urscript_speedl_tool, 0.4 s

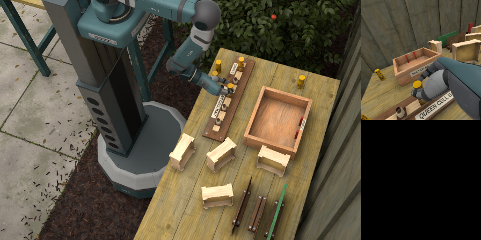R 80 1566 1015, 76 58 31, 38 0 -92, 13, tips 15 27 125, 15 66 125, 7 44 66. Camera 1662, -7 87 48, 100 8 0

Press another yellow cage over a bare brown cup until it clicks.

speedl(in_tool([0.047, -0.021, -0.042, 0.03, -0.05, -0.03]), a=5)
rq_move(190)
set_thumb([0.000, -0.013, 0.000])
set_index([0.000, 0.014, 0.000])
set_middle([0.000, 0.000, 0.017])
